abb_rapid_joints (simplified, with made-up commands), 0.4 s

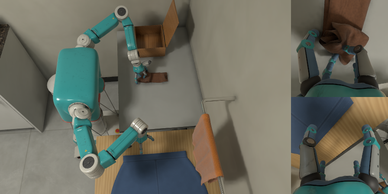R joints 76 98 -58 120 107 -92 -48, 377 -397 144, 0 0 -100, 0 100 0, 126, tips 0 -73 123, 72 0 123, 0 72 123, -72 0 123. L joints 105 58 -104 125 -102 52 55, 424 142 20, 23 -17 -96, 77 -57 29, 16, tips 0 18 123, 68 0 123, 0 -12 123, -68 0 123. Torso joints 309. Camera 379 -842 1429, 4 50 -87, 100 -8 -1
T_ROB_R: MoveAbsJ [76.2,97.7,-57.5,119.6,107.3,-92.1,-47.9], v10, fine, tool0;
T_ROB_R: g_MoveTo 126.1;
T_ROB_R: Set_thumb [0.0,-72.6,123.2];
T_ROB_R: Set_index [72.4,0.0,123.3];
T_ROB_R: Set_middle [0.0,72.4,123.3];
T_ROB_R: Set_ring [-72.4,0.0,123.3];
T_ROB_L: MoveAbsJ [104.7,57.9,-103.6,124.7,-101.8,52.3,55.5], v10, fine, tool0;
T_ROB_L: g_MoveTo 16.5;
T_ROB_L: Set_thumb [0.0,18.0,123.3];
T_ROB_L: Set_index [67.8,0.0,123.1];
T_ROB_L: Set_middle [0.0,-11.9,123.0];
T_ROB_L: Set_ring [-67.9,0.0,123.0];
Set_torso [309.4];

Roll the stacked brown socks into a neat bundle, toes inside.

T_ROB_R: MoveAbsJ [76.2,97.6,-57.5,119.5,107.4,-92.2,-47.9], v10, fine, tool0;
T_ROB_L: MoveAbsJ [104.4,57.5,-103.9,124.3,-101.4,52.5,55.4], v20, fine, tool0;
T_ROB_L: g_MoveTo 0.0;
T_ROB_L: Set_thumb [0.0,-7.1,112.6];
T_ROB_L: Set_index [67.5,0.0,123.1];
T_ROB_L: Set_middle [0.0,-0.9,118.0];
T_ROB_L: Set_ring [-67.5,0.0,123.1];
